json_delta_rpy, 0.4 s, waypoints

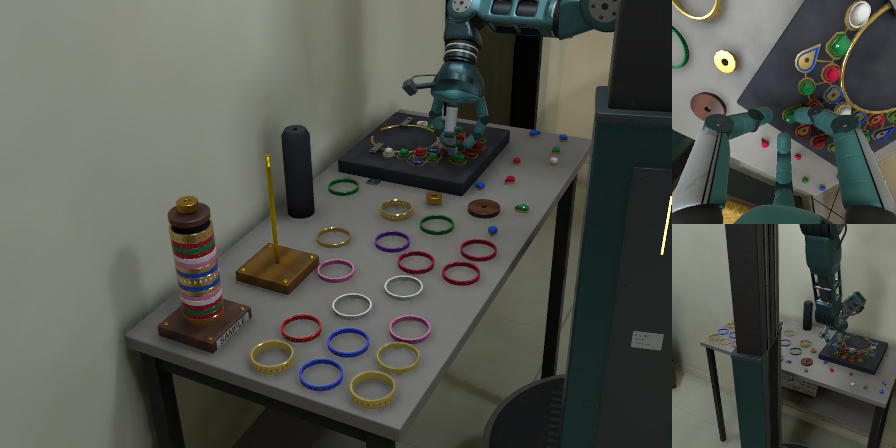R 123 355 79, 0 1 -100, 100 -7 0, 30, tips 0 -24 152, 20 12 152, -20 12 152. Base. Camera -1338 158 739, 83 25 -49, 26 -96 -5

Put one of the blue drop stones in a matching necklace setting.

{"arm": {"position": {"x": -90.9, "y": -43.3, "z": -0.2}, "rotation": {"roll": 0.5, "pitch": -0.4, "yaw": 31.4}, "grip": 0.24, "thumb": {"thumb_x": 0.0, "thumb_y": -1.1, "thumb_z": 0.0}, "index": {"index_x": 2.3, "index_y": 0.9, "index_z": 0.0}, "middle": {"middle_x": -2.1, "middle_y": 1.4, "middle_z": 0.1}}}
